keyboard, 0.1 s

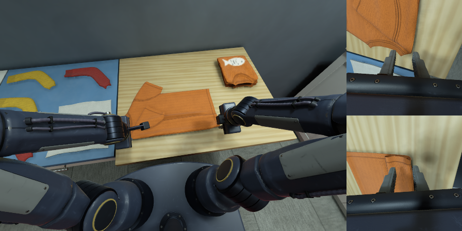R 205 588 307, -5 94 34, 14 34 -93, 32. L -184 588 250, -5 94 34, 14 34 -93, 32. Base. Camera 655, 0 87 50, 100 0 0

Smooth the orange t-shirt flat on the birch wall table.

R> r1 w2 L> r3 w2 k1
